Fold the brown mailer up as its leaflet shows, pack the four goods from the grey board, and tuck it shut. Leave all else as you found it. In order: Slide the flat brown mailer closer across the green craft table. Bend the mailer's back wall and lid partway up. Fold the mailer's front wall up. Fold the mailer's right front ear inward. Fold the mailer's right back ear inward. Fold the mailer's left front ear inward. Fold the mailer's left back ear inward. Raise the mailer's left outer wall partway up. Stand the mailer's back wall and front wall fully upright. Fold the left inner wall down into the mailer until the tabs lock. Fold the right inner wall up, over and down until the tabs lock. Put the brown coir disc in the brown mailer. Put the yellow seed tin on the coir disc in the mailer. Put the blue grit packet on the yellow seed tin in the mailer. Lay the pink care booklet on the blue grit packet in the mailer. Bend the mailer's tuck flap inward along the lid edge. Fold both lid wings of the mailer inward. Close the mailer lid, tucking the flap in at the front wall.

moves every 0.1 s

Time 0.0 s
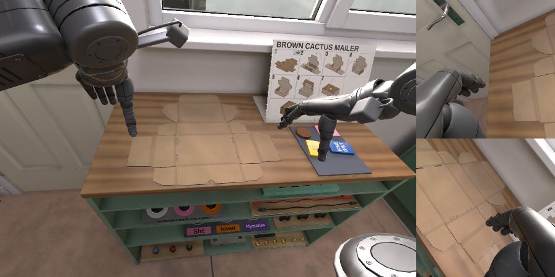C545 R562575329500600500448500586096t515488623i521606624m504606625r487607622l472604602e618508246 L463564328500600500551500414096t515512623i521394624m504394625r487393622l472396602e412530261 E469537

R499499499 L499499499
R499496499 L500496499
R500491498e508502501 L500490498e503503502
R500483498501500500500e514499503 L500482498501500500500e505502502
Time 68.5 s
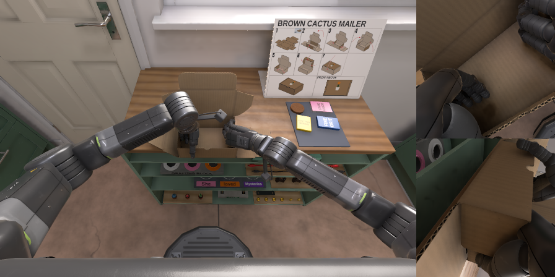C556 R524645355500552585400500500000t515540624i520553625m504553625r488553621l473550609e606609264 L488644336501592461500461408060t514491624i521416626m504416625r487415622l472413609e418599295 E500555

R499503499 Lt501499500
R499503499501500500500 Li501480497
hold
hold
L499506496i502480497
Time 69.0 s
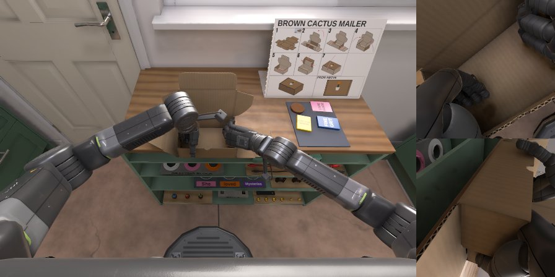C556 R524645354500552585400500500000t515540624i520553625m504553625r488553621l473550609e606609264 L488644336501592461499461408060t515491624i521416626m504416625r487415622l472413609e418599295 E500555

L500503493
L501500491
L501495491
L501476494498501500500t500501500i502488498e499490507
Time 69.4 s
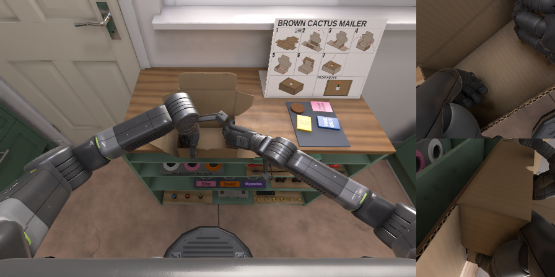C556 R524644354500552585400500500000t515540624i520553625m504553625r488553621l473550609e606609263 L488643333500592460500460408065t515490624i521404624m504416625r487415622l472413609e418599295 E500555

L500456498i501495499
Ri500486494m500495497r500499500 L498448500503504497500i499511502
L495455498506508495500i499516502
L489464498509512492500i499514501
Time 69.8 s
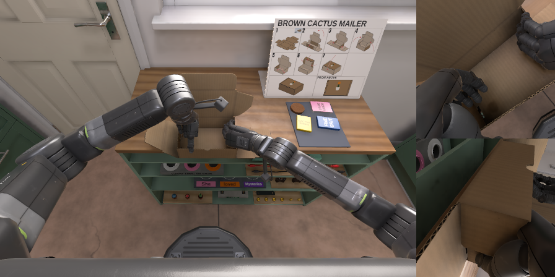C556 R524644354499552586400500500000t515540624i522552625m504553625r488553621l473550609e606609263 L488627332501593463494463407064t515491624i522408625m504416625r487415622l472413609e415594298 E500555

L485470498510514490500
L480476499511515490500
L477480499511515490500
L474484500512515490500
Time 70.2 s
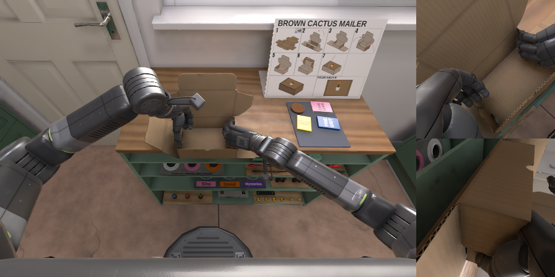C556 R524644354499552586400499500000t516540624i523552625m504553624r488553622l473550609e606609263 L482618333507597476472479406060t515491624i521415625m504416625r487415622l472413609e402591292 E500555

L472487500512515489500
L471489500512515489500
L471490500511514489500
L470492500511515490500
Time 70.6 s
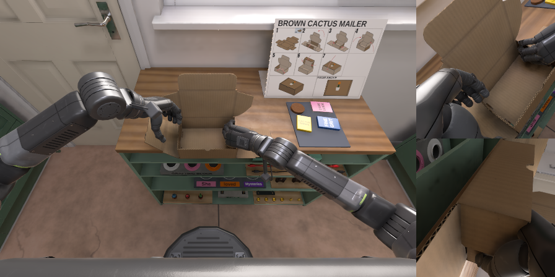C556 R524644354499552586400500500000t516540624i523552625m504553624r488553622l473550609e606609263 L471613334518598489453499412060t515491624i521415625m504416625r487415622l472413609e386588278 E500555

L470493501511515490500
L470495502511515490500
L470497503512514489500i500501500r500501500l500501500
L470501505512514489500t500495500i500503501m500501500
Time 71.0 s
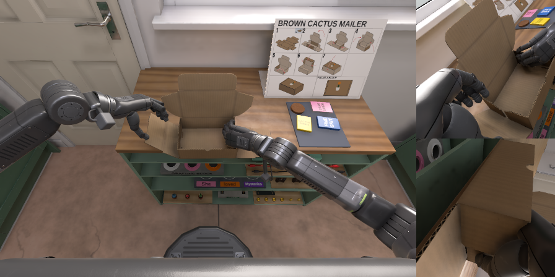C556 R524644354499552586400500500000t516540624i523552625m504553624r488553622l473550609e606609263 L461611335529596499437518424060t515491624i521415625m504416625r487415622l473413609e375581264 E500555

L470505506512515490500t500499500i500501500
L472509508512515490500
L474512509512515490500
L475514510512515490500
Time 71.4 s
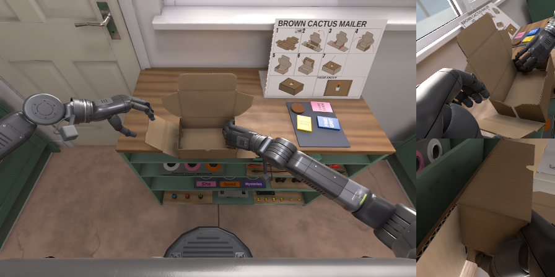C556 R524644354499552586400500500000t516540624i523552625m504553624r488553622l473550609e606609263 L450614338543590507429538441058t515490624i521416625m504416625r487416622l473414609e372581256 E500555

L476516510512515490500
L478517509512515489500
L478519509512515489500
Ri497485493m501496498r500498499 L480520509512515490500
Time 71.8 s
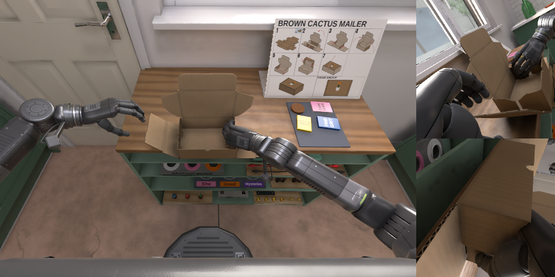C556 R524644354499552586400500500000t516540624i523552625m504553624r488553622l473550609e606609263 L441620342557582511426556463058t515490624i521416625m504417625r487416622l473414609e378592256 E500555

L482522509512515491500
L489527508511514491500
L496530506510512492500
L505528503506508495500
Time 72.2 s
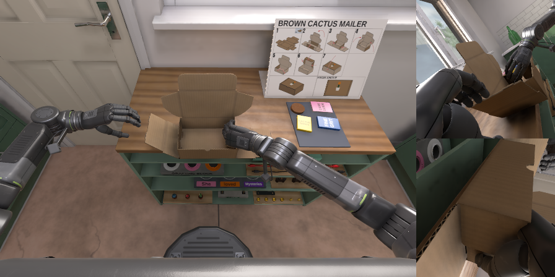C556 R524644354499552586400500500000t516540624i523552625m505553624r488553621l473550609e606609263 L437630345569572511430570486058t515490624i521416625m504417625r487416622l473414609e388601265 E500555

L510520501e511507509
L514516500e506504503
L514514499
L510509500
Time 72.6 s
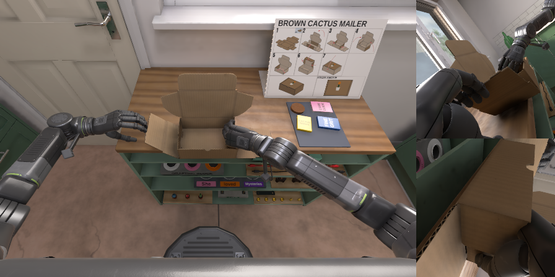C556 R524644354499552586400500500000t516540624i523552625m505553624r488553621l473550609e606609263 L441637345570570510430571489058t515490624i521416625m504417625r487416622l473414609e392603267 E500555

L505504499
hold
hold
L500499500
Rt504532483i497479488m500493496r501497499 L501498499
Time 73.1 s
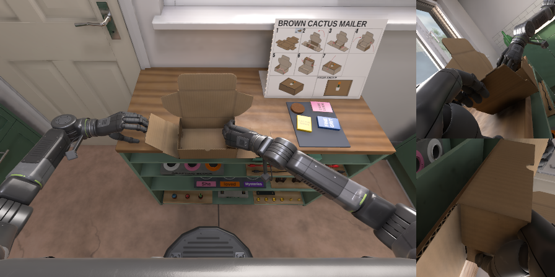C556 R524644354499552586400500500000t516540624i523552625m505553624r488553621l473550609e606609263 L442638345570571510430571489058t515490624i521416625m504417625r487416622l473414609e392604267 E500555

Rt505538478i496476486m500491495r501496499 L502497496500498500500
Rt505539477i497475485m500490495l500499500 L507491495500499502500t500501500m500499500r500499500l500499500
Rr500496498 L515483497500502504500
Ri498474485 L522477501500506507500
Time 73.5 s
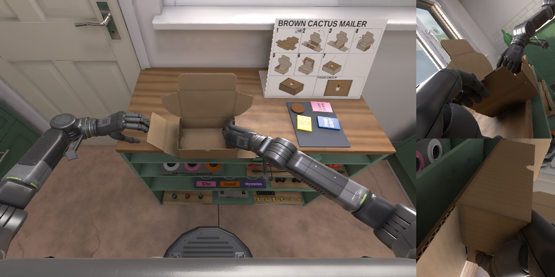C556 R524644354499552586400500500000t515541624i521552624m504552624r488552622l473550609e606609263 L444635344568572510429569489059t515490624i521416625m504416625r487415622l472413609e391603265 E500555

L526477503499507508500
L528478503499507510500
L530480503499506513500
L532482502500506515500
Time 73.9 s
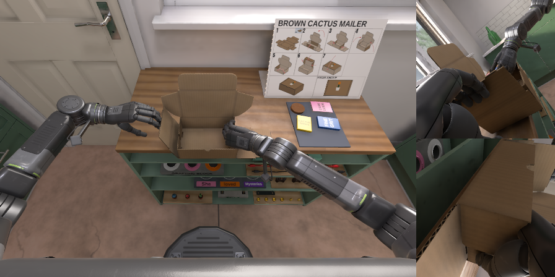C556 R524644354499552586400500500000t515541623i521552625m504552624r487552621l473549609e606609263 L454628344559581503419559495059t515490624i521416625m504416625r487415622l472413609e390600271 E500555

L532486502500505514500m499499500
L531491501500503510500e506492518
L529498501500501506500e507497513
L526504500500500503500
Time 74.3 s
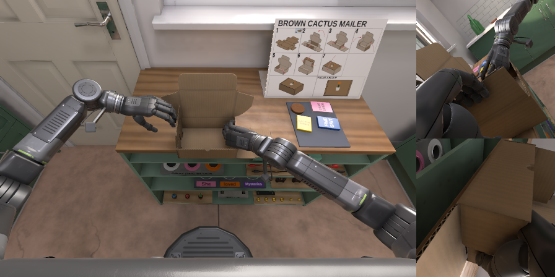C556 R524645354499552586400500500000t515541623i521552625m504552624r487552621l473549609e606609263 L465624345546589501411546499059t515490624i521416625m504416625r487415622l472413609e392596277 E500555

L524509500500500503500
L522512499500500504500
L520516499500500506500i500499501
L516520499500500508500
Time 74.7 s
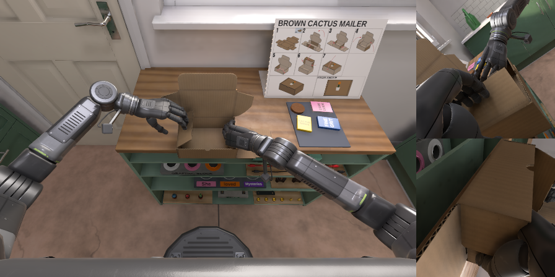C556 R524644354500552585400500500000t515541623i521552625m504552624r487552621l473549609e606609263 L474629345542591501409542499059t515490624i521416625m503416625r487415622l472413609e396598280 E500555

L512522500500500510500m501500500
L506521500500500512500
L502519500500500515500
L501517499501500516500t500499500i500499499r500503500l500503500
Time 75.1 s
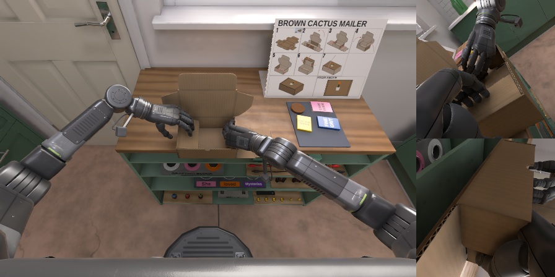C556 R524644354500552585400500500000t515541623i521552625m504552624r487552621l473549609e606609263 L476637345528596500404528499060t515490624i521416626m504415625r487415622l472413609e399598283 E500555

L503514500504500514500t500492500i500503500m500502500r500505500l500505500
L504513499507500512500
L504511499508499511500t500493500i500504500m500503500r500504500l500503500
L503510499507499510500t500495499i500504499m500504500r500504500l500503500
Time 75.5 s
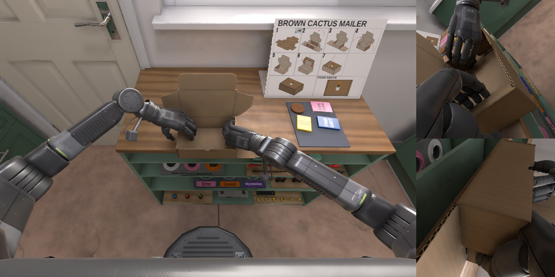C556 R524644354500552585400500500000t515541623i521552625m504552624r487552621l473549609e606609263 L477642345511599508401511500051t515483624i521417626m504417625r487420622l473418609e399597285 E500555

L503509499506499509500t500496499i500505499m500504500r500504500l500504500
L503508499505499509500t500496499i500505500m500504500r500504500l500504500
L502507499503499509500t500496500i500505500m500504500r500504500l500504500
L501506500501499508500
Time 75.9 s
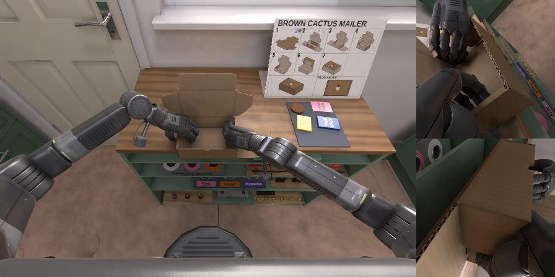C556 R524644354500552585400500500000t515541623i521552625m504552624r487552621l473549609e606609263 L477645345499599514400499499041t515478623i521422625m504422625r487425622l473423609e400597286 E500555

L499506500500499508500t500497500i500504500m500503500r500503500l500503500
L498505500500499506500t500497500i500504500m500503500r500503500l500503500
L498503500t500497500m500503500r500503500
L499501500500500501500t500497500i500503500m500503500r500503500l500503500
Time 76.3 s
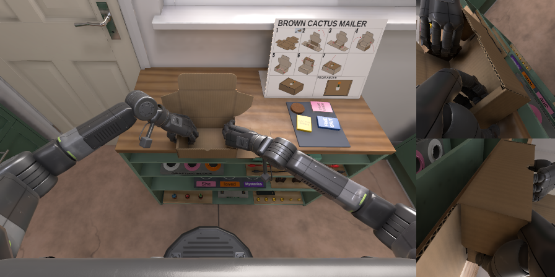C556 R524644354500552585400500500000t515541623i521552625m504552624r487552621l473549609e606609263 L477647345491599514400492498034t515474624i521425625m504425625r487428622l473427609e402596287 E500555

Li500504500m500503500r500501500
Rt505538478i498473484m501491495r501497499 Lt500498500m500503500r500501500l500502500
Lt500498500i500504500m500503500r500501500l500502500
Lt500497500i500504500m500503500l500502500
Li500505500m500503500r500501500l500502500
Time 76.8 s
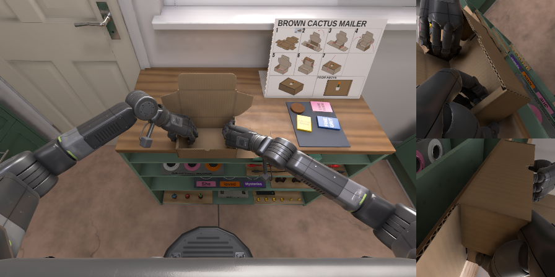C556 R524644354500552585400500500000t515541624i521552625m504552625r488552622l473549609e606609263 L477647345491599514400491498029t516471624i521427625m504428625r487430622l472430609e402596287 E500555

L498501500t500497499m500504499r500501500l500502500
Lt500497499i500506499l500502500
L498501500500500499500t500495499m500505499r500502500l500502500
L497501500500501496500t500494499i500507499
L496500500500501493500t500493498
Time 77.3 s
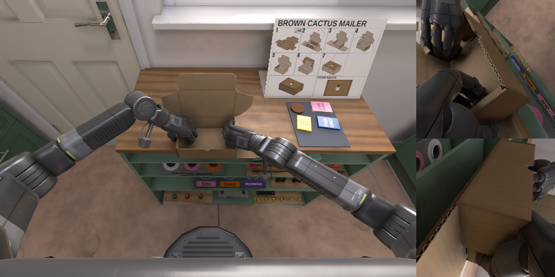C556 R524644354500552585400500500000t515541624i521552625m504552625r488552622l473549609e606609263 L477647345494599514400495498025t516470624i521429625m504430625r487431622l472433609e401596287 E500555

L496499500500501492500t500492498i499507499m500505499r500502499l500501500e492500493
L496499499500501492500t501491498i499507499m500505499r500503499
L496499500500501492500i499508498m500506498
L496499500500501491500t501490497i500509498m500507498r501502500l500501500
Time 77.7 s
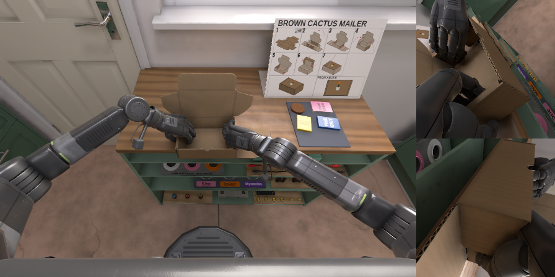C556 R524644354499552585400500500000t515541624i521552625m504552625r488552622l473549609e606609263 L476647345505599514400505500023t516468623i521430625m504430626r487432621l472434609e399597284 E500555

L496498501500501491500t501489497i500510498
L496498500500501492500t501488497i500510498m500507498r500503499
L497498500500501492500t501487497i500511498l500501500
L497498500500501491500t501487496i500512497m500508498
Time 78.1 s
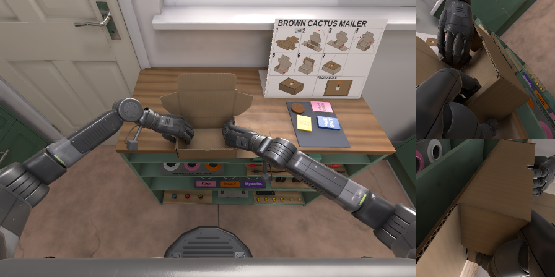C556 R524644354499552586400500500000t515541624i521552624m504552625r488552622l473549609e606609263 L476647345515598513401515502021t516467623i521431626m504431626r487432621l472434609e398598281 E500555

L497498501501501491500t501485495i499513497m500509498l500502500
L497498501501501491500t501484494i499514496m501509497
L497497501500501491500t501483494m501508497r501503500
L498498500500500493500
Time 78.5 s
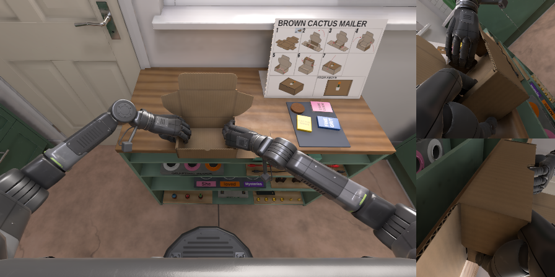C556 R524644354499552586400500500000t515541624i521552625m504552624r488552622l473549609e606609263 L475647345526596513404526503013t516463622i521435625m504435625r488434621l472435609e397600279 E500555

L499498500500500496500t501483494i500512497m500507498r500503500l501503499
Lt501483494m500507498r500503499l501504499
Lt501482493i500511497r500504499
Lt502480492i499512496m500507498
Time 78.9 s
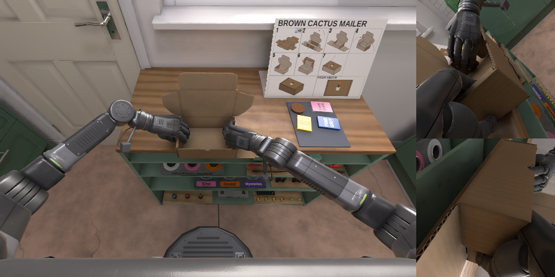C556 R524644354499552586400500500000t515541624i521552625m504552624r488552621l473549609e606609263 L475646345528595513404528503008t516462622i521439625m504438624r488437621l472436609e397601278 E500555

Lt502479491i499512496
Lt502478491m500506498r500502500
L502499500500500499500t502477490i500511496m500506498l500503500
L502499500500500498500t502477490i500512496m500506498r500502500
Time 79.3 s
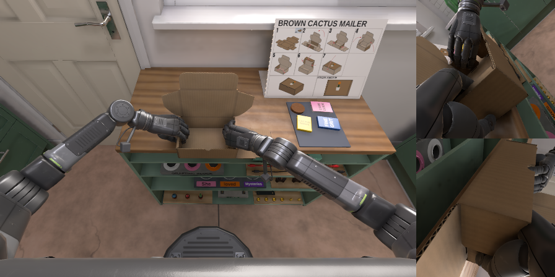C556 R524644354500552586400500500000t515541624i521552625m504552624r488552621l473549609e606609263 L475647345528595513404528504004t516460622i521441624m504440624r488438621l472436609e397601278 E500555

L502498500500500497500t502475488i499513495m500507497r500503499l501504499
L501498499500500496500l501505499
L501498499500500496500t503473487i499513495
L501498500500500496500t503472486i500514495m501507497
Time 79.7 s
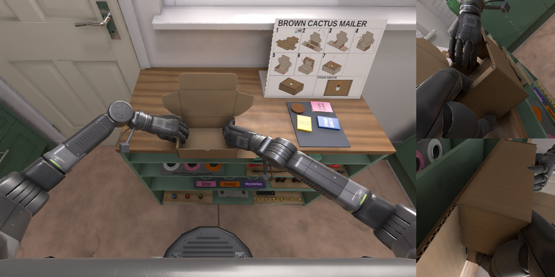C556 R524644354500552586400500500000t515541624i521552625m504552624r488552621l473549609e606609263 L475647345531594513405531504004t516461622i521442624m504441624r487439621l472437609e398602278 E500555

Rt504537478i498472483r500497499 Lt503471485i500514494r501503499
Lt503470484i499514494
Lt504469483i499515494
hold
Lt504467482i499516493m500507496r500503499
L501498500500499499500
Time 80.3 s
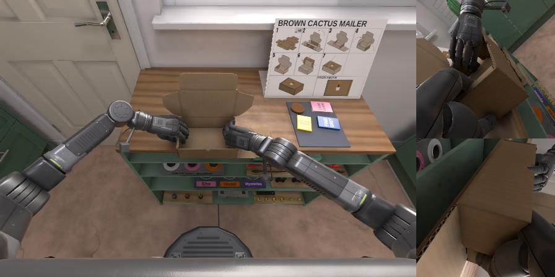C556 R524644354500552586400500500000t515541624i521552624m504552624r488552622l473549609e606609263 L475647345531594513405531504004t516460622i521442624m504441624r488440621l472437609e398602278 E500555

R502503500499502500500 L503498502500500504500t504466481i499517493m500508497
R503503500499503500500 L504498504500500510500
R503503500499504500500 L505499506501501514500
R502502499499504500500 L505500507501502516500
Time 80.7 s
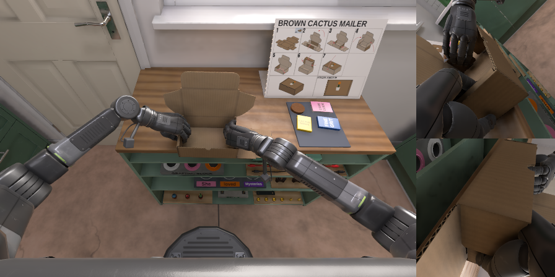C556 R525645354502553585400499503000t515541624i521552624m504552624r488552622l473549609e605610262 L475646347518597513402517506003t516460622i523442624m504441625r488440621l473438609e399599281 E500555

R502502499498504500500 L505501507501502517500
R502502499498503500500 L504501506501501516500t502475488i498512495m500506497
R502501499 L502501503501500511500t500492497i499504499m500502499r500501500l500499500
Lt500500499i500499500m500499500r500499500l500498500
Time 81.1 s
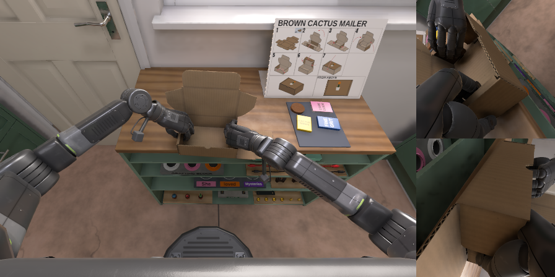C556 R526645354505554584400499506000t515541624i521552624m504552624r488552622l473549609e604612260 L476647349501599514400500507005t516461623i522442624m504441624r488441620l473440609e402596288 E500555

Lt500501499i501498500m500498500r500497500l500496500
Li501498500m500498500r500497500l500496500
Lt500501500i500498500m500497500r500496500l500496500
Lt500507500i500494500m500494500r500494501l500495500
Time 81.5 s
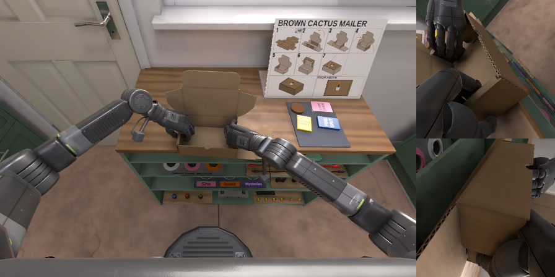C556 R526645353505554584400500506000t515541624i521552624m504552624r488552622l473549609e604612260 L476647349501599514400500507010t516463622i523438625m504438625r488436620l473435609e403596288 E500555

Lt499510502i499493501m500494501r500496501
Lt499508502i499495501m500497501
Li499499500
L500495499499499500500i499501500
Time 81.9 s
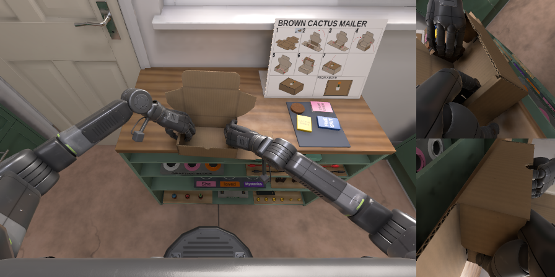C556 R526645353505554584400500506000t515541624i521552624m504552624r488552622l473549609e604612260 L476647349501599514400500507024t515472624i522433625m504433626r488433621l473432609e402596288 E500555

L500479498496499500500e497489506
L499461497494500501500
L499451497493500501500
L497454496492500501500
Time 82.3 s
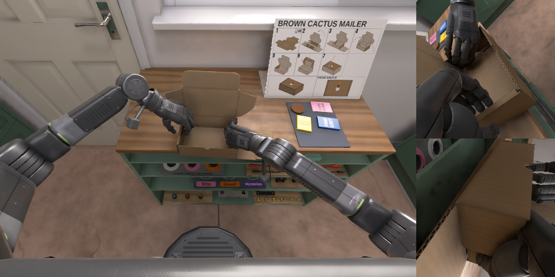C556 R526645354505554584400500506000t515541624i521552624m504552624r488552622l473549609e604612260 L476634348500600507400499506024t515473624i521433625m504434626r488433621l473432609e401591291 E500555

L490472496493500500500
L484491496494500500500
L487502497
L495501499
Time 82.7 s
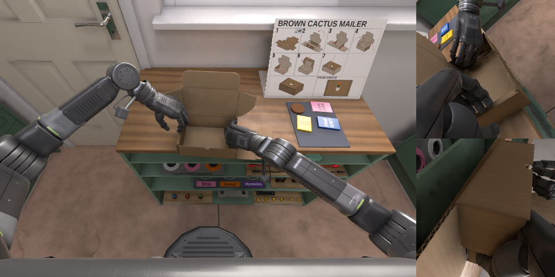C556 R526645354505554584400500506000t515541624i521552624m504552624r488552622l473549609e604612260 L471629346500600500400500506024t515473624i521433625m504434626r488433621l473432609e400588292 E500555

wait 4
L500499499
hold
Rt505537479i498472482m501492496
L499499499
hold
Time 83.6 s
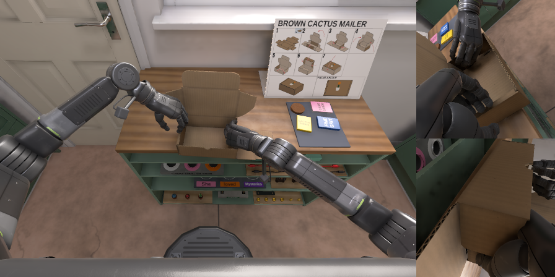C556 R526645354505554584400500506000t515540624i521552624m504552625r488552622l473549609e604612260 L471629346500600500400500506024t515473624i521433625m504434626r488433621l473432609e399588292 E500555

L500499499
hold
L503501499
L504503499500501500500
L503506499
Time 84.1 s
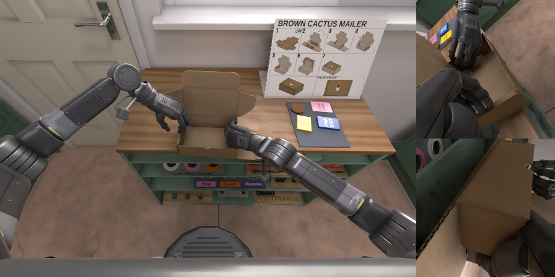C556 R526645354505554584400499507000t515540624i521552624m505552625r488552622l473549609e604612260 L472630346500600500400500507024t515473624i521433625m504434626r488433621l473432609e400588292 E500555

L501508499
L499509499
L498510499
L498514499
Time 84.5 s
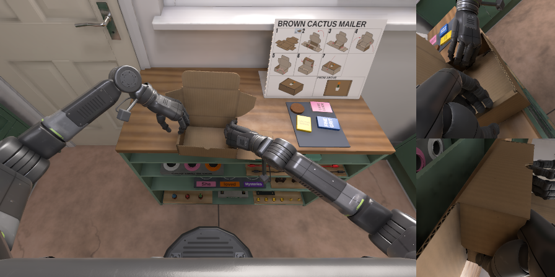C556 R526645354505554584400499507000t515540624i521552624m505552625r488552622l473549609e604612261 L472631347501600501400501507023t515473624i521435625m504434625r488433621l473432609e400589292 E500555

L497516499
L497516499
Li500497502m500498501
Lm500497501
Li500496502
Rt504535481i498474484 Li500495502
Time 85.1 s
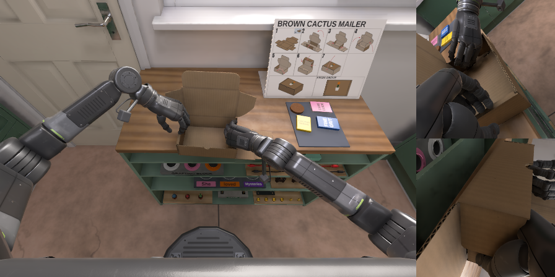C556 R526645354505554584400500507000t515540624i521552624m505552625r488552622l473549609e604612261 L472632347502600500400502507022t515473624i521436624m504434625r488433621l473432609e400589292 E500555

R499501501497500500500t502518493i499486494m500496498r500498499 Lm500497502
R499500501493500500500t500499500i500501500m500501500r500501500 Li500494502
R500499502489500500500l500501500
R500498502488500501500t500501500i499500500m500499500r501500500 Li500493503
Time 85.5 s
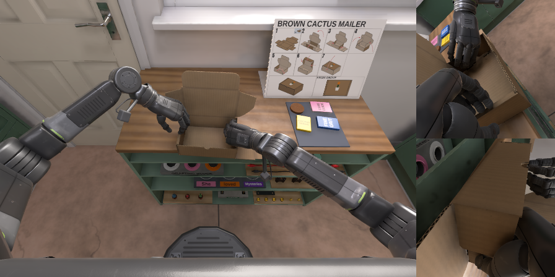C556 R526645354505562578400500507001t514538624i521554625m504553625r487553622l473550609e604610264 L472632347502600501400502507022t515473624i521436625m504434625r488433621l473432609e400589292 E500555

R500498503490500501500m500500499r500501500
Rt501500500i500501500m500502500r500502500l500502500 Li500492502m500497502
Rt501494499i500508499m500510500r500509500l499512501
Rt501486499i500517500m500515501r500511500l500520500 Li500492502
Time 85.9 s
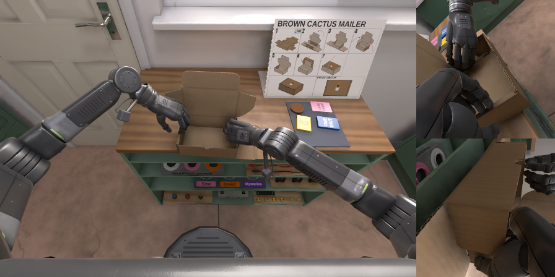C556 R526645354505567574400500507009t515535624i521558624m504559625r488558622l472558609e606607268 L472632347503600501400502507023t515473624i521436625m504434625r488433621l473432609e400589292 E500555

Rt500486500i500514501l500516500 Li500491502
Rt500492501r500509500l501510500
hold
Li500490502
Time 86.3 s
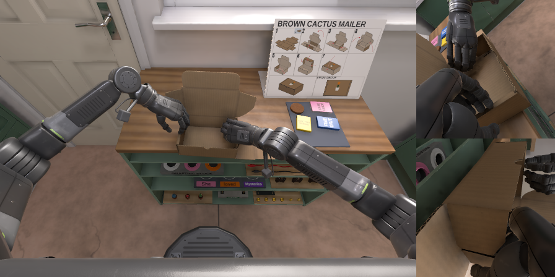C556 R526645354505567574400500507030t515524625i521569626m504569625r488569622l473571610e606607268 L472632347503600501400502507023t515473624i521435625m504433625r488433621l473432609e400589292 E500555

Rt500501500 Lm500498501
Ri500499500
R500487496t500496500i500505500m500505500r500505500l500505500 L497512499
R500466489t500490500i500510500m500511500r500511500l500511500 L498506499i500490502
R503452483498500501500t500486500i500514500m500514500r500513500l500514500 L499500499i500490502
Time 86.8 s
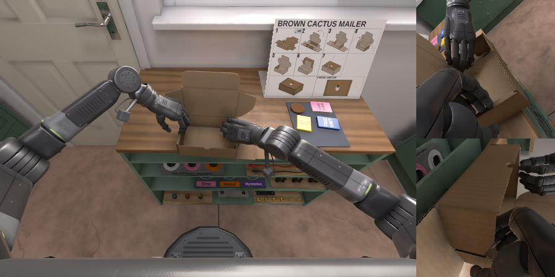C556 R526640352505567574400500507039t515520625i521574626m504574625r488575622l472577610e607606267 L472632347502600500400502507025t515473624i521434626m504432626r488433621l473432609e400589292 E500555

R508452480496500502500r500510500 L500494499i500490502l500499501
R515463480491499504500 L502491500501500502500t500506500i500496499m500494501r500494500l500494501
R519475482486499507500m500502500 L506492502503500501500t500512500i500496498m500489499r500488500l500488500
R521487484482498509500 L509496503504500501500t500516500i500492498m500486499r500484500l500485500
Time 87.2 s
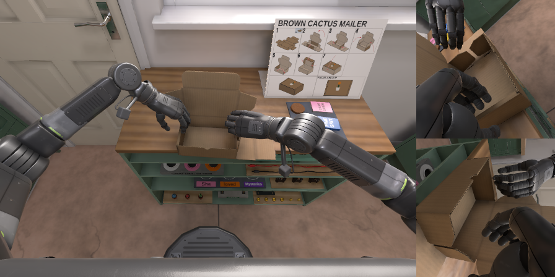C556 R531625344501574567400495506059t515510625i521584626m504584625r488584622l472587610e616597266 L473629346500600501400500507038t515478625i521424626m504426626r488427621l473425610e400588292 E500555

R521496484481498510500 L510498503504500501500t500518500i500487499m500485499r500485500l500484499
R520502483481498510500 L509499503505500501500t500518500i500484500m500484500r500483500l500486498
R517507481481499510500 L509499503505500500500t500518500i500486501m500483500r500485500l500487496
R515509481482499510500 L509500503505500500500t500514500i500487500m500486500r500488500l499489495
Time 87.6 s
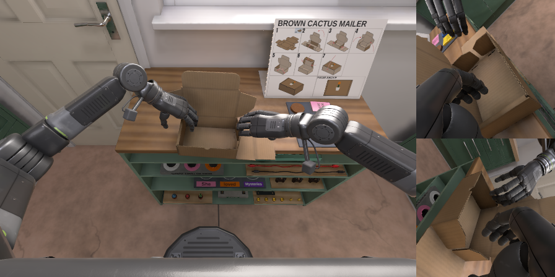C556 R537626337489588547401484506059t515510625i521584626m504584625r488585622l472587610e623588263 L476629348499600507400498507080t515501625i521405626m504406626r488406622l473405607e402588293 E500555

R513511480481498510500 L509501503504500500500r500491500
R512513481481498510500 L508503503505500501500
R511515480481498510500 L507504502505500501500
R511515480481498509500 L506506502505500501500
